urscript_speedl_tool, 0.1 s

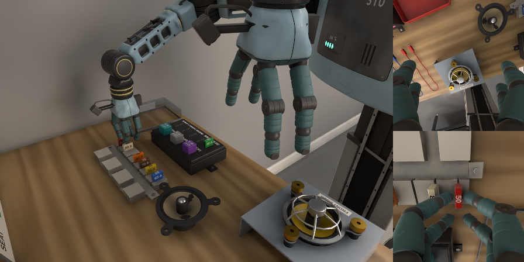R -202 449 700, 0 100 0, -61 0 79, 13, tips 18 -15 131, 19 15 131, -19 14 131, -19 -14 131. L 86 172 316, 0 100 0, -24 0 97, 112, tips 19 66 131, 19 -66 131, -19 -66 131, -19 66 131. Base. Camera 1328, 0 52 85, 100 -1 0

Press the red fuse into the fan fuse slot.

speedl(in_tool([0.000, 0.000, 0.000, 0.00, 0.00, 0.00]), a=5) # right
rq_move(227) # right
set_thumb([0.000, 0.000, 0.000]) # right
set_index([0.000, 0.000, 0.000]) # right
set_middle([0.000, 0.000, 0.000]) # right
set_ring([0.000, 0.000, 0.000]) # right
speedl(in_tool([0.000, 0.000, 0.000, 0.00, 0.00, 0.00]), a=5) # left
rq_move(0) # left
set_thumb([0.000, 0.000, 0.000]) # left
set_index([0.000, 0.000, 0.000]) # left
set_middle([0.000, 0.000, 0.000]) # left
set_ring([0.000, 0.000, 0.000]) # left
set_base([0.000, 0.000, 0.00])
